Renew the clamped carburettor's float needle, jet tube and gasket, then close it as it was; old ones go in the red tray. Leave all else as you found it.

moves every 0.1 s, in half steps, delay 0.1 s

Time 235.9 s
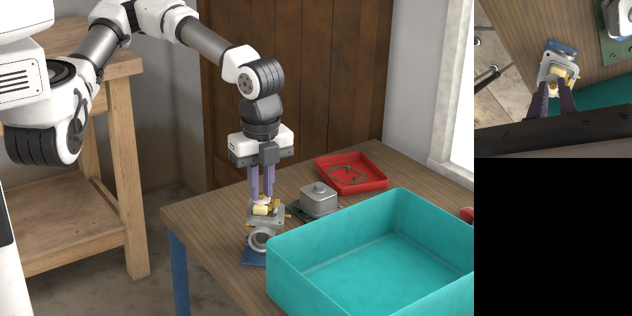C528 R510660514501600500591500542017e445585574

hold
R500498500500502500500
hold
hold
R500500500498500501491
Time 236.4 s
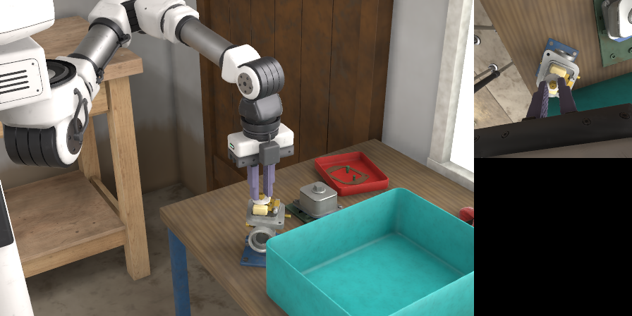C528 R510660514501600500591499542017e445585574

hold
hold
hold
hold
hold
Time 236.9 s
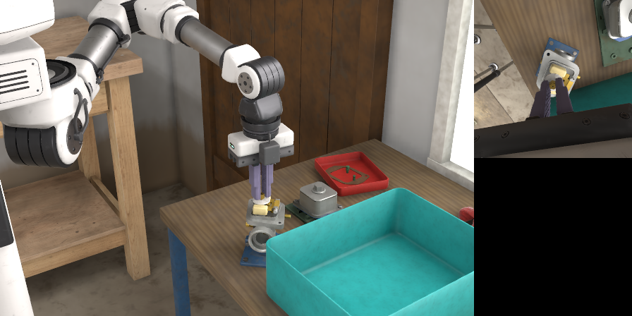C528 R510660514500600499591500542010e445585575

R500500500500510500500
R500500500500550500500e502522508
R500500500500594500500
R500500500500614500500
R500500500498618499500
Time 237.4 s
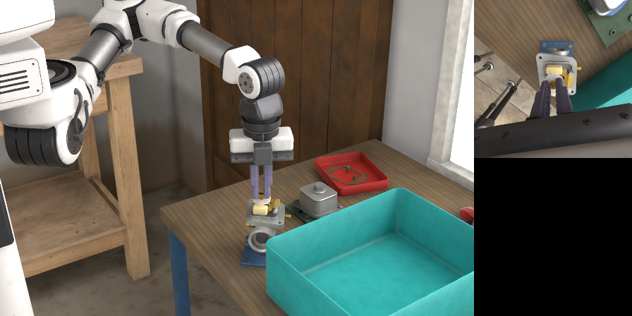C528 R510660514500600500600500495010e446589576

R500500500498618499500
R500500500500618500500
R500500500500618500500
R500500500498620501500e504536507
R500500500498620501500
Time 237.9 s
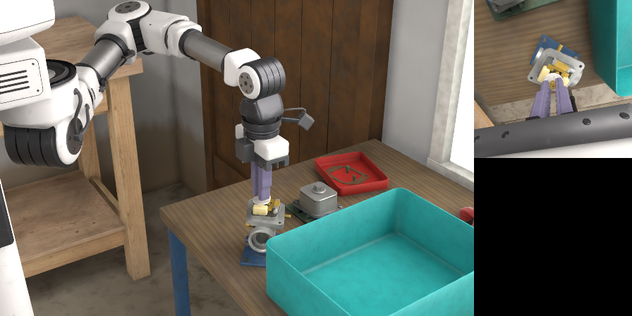C528 R510660514500600500540500408010e447597578

R500500500498618501500
R500500500498618501500
R500500500498618499500
R500500500498618499500
R500500500498618501500
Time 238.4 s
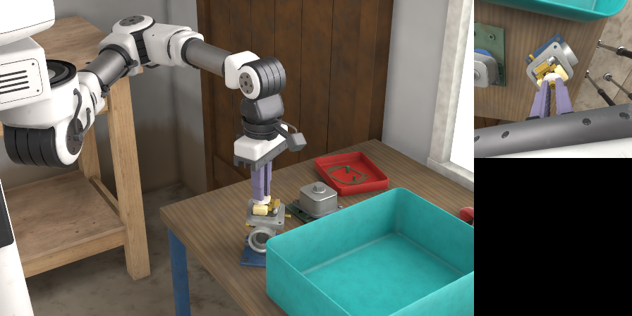C528 R510660514500600500436500424010e448604579

R500500500500618500500
R500500500498618501500
R500500500498620501500
R502500499498620501500e504526501
R502500499500618500500
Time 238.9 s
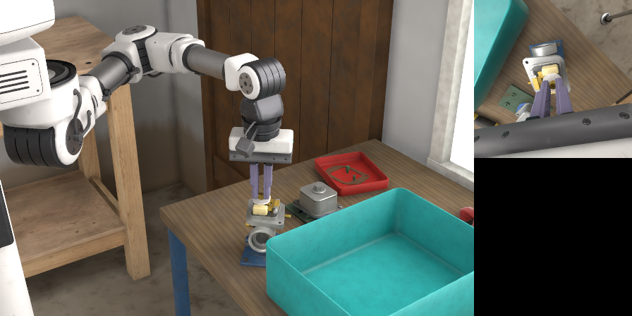C528 R510660514500600500403500524010e449609579

R502500499499618498500
R502500499498618499500
R502500499498618501500
R502500499500618500500e500492500
R502500499499618498500e498478499
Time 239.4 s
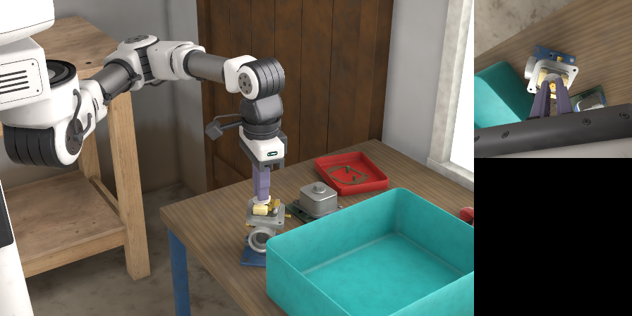C528 R510660514500600500478500598010e449615579

R501500498498618499500
R501500498498612501500
R501500498500570500500
hold
R501500498499504498500
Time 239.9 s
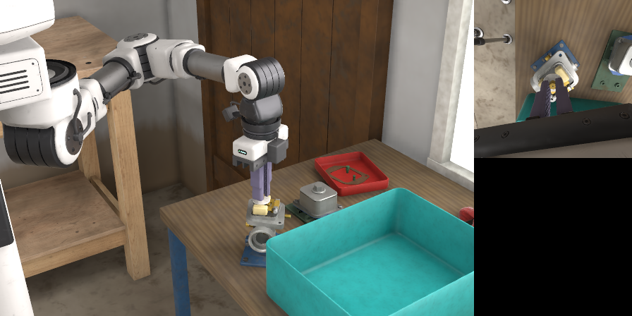C528 R510660514500600500560499580010e449613579

hold
hold
R501500498500498500507
hold
hold
hold
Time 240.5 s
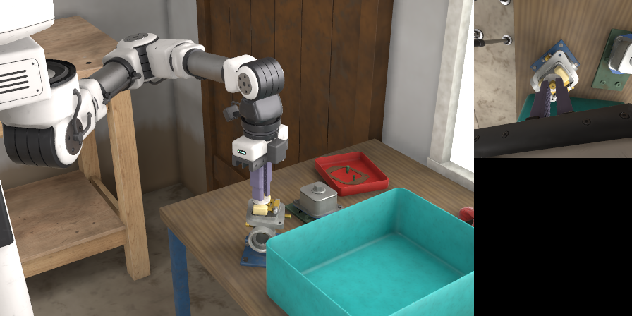C528 R510660514500600501561499580017e449613579

R500500500500492500500
R498500501500452500500
R500500500500408500500
R501500502500388500500
R501500502500384500500
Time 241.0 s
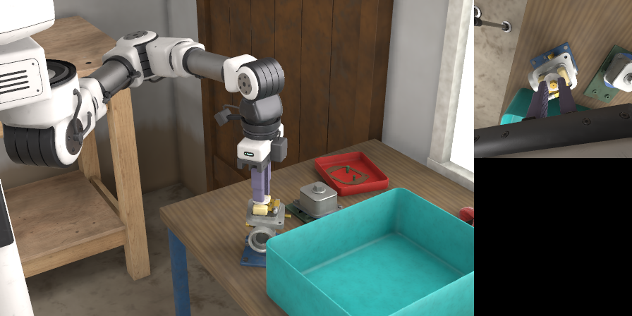C528 R510660514501600500529499596017e449612579

R498500501500384500500
R500500500502384499500
R500500500502384501500e500484500
R500500500500384500500
R500500500500384500500
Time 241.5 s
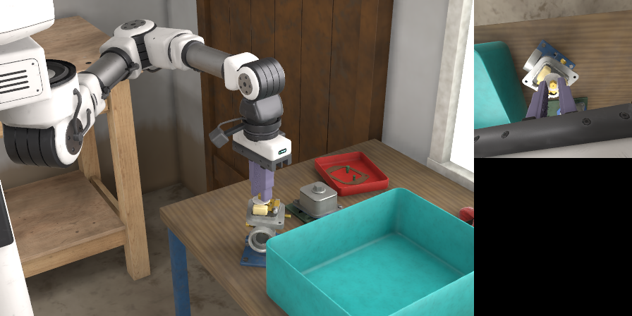C528 R510660514500600501429499570017e449606579

R498500501500384500500
R498500501500384500500
R500500500502384499500
R501500502502384499500
R500500500500384500500e497482497
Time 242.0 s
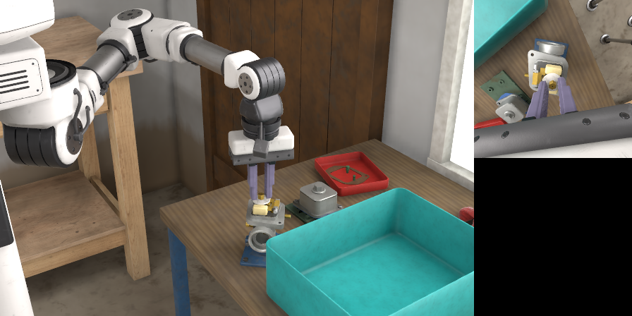C528 R510660514500600501405500469017e447600578

R500500500500384500500
R500500500500384500500
R500500500502384499500
R500500500502384499500
R500500500500384500500
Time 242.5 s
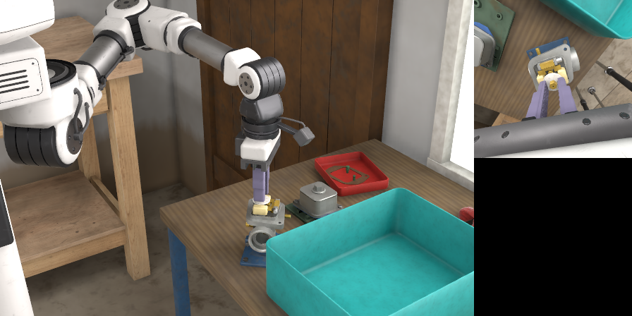C528 R510660514500600500483500401017e446593577

R500500500500384500500
R500500500500384500500e497490497
R500500500500384500500e501510502
R500500500501384502500
R500500500501392502500e501490496
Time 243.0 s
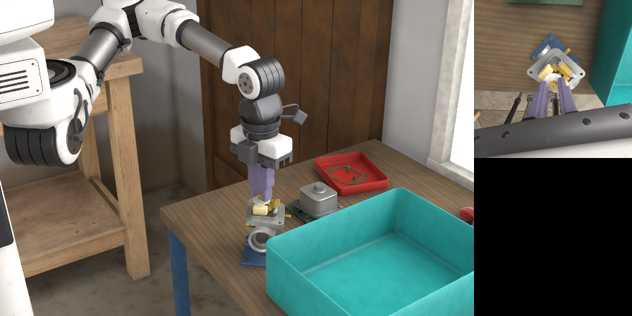C528 R510660514500600499580499440017e445588576

R500500500502432499500e500502500
hold
R500500500500496500500
hold
hold
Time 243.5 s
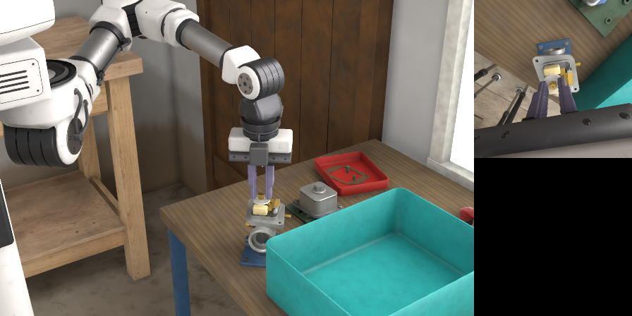C528 R510660514500600499599499488017e445587575

R500500500500502500491
hold
hold
hold
R500500500500508500500
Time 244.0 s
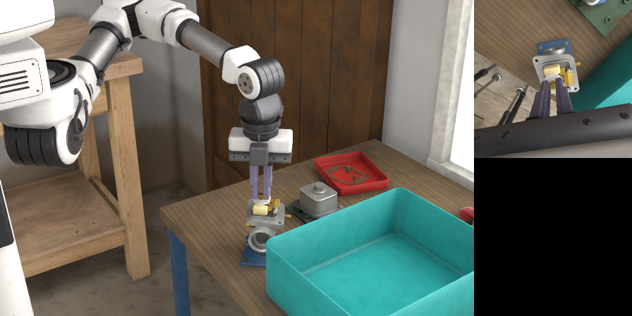C528 R510660514500600499599499487010e445587575

R500500500500548500500
R500500500500592500500
R500500500498612501500
R500500500498616501500
R500500500500616500500
